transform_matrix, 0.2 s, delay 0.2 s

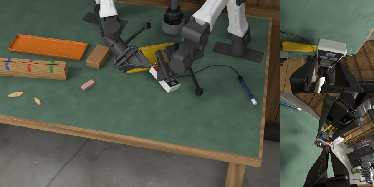R 392 51 136, 48 84 -25, 55 -8 83, 14. L 414 117 116, -12 -71 -69, 87 -42 27, 55. Camera 1505 527 1250, -63 -29 -72, -39 92 -4
right matrix: -0.676 0.555 0.485 0.392 0.539 -0.075 0.839 0.051 0.502 0.829 -0.248 0.136; gripper: 0.014
left matrix: 0.484 0.866 -0.124 0.414 0.565 -0.418 -0.711 0.117 -0.668 0.274 -0.692 0.116; gripper: 0.055

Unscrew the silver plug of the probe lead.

right matrix: -0.770 0.414 0.485 0.391 0.541 0.022 0.840 0.052 0.337 0.910 -0.241 0.134; gripper: 0.004
left matrix: 0.483 0.867 -0.127 0.413 0.573 -0.422 -0.703 0.119 -0.663 0.267 -0.700 0.114; gripper: 0.044
